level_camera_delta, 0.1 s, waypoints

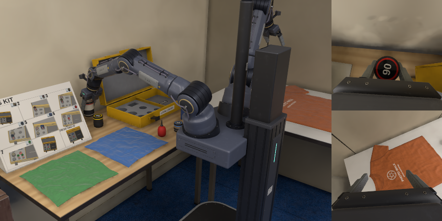R 646 403 2033, 50 82 29, 50 0 -86, 110. L -422 699 1748, -33 91 26, 62 0 78, 57. Base. Camera 778, 0 38 92, 100 0 0

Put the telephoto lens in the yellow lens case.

R500500500500500500500 L498472501500499501496 B500500500
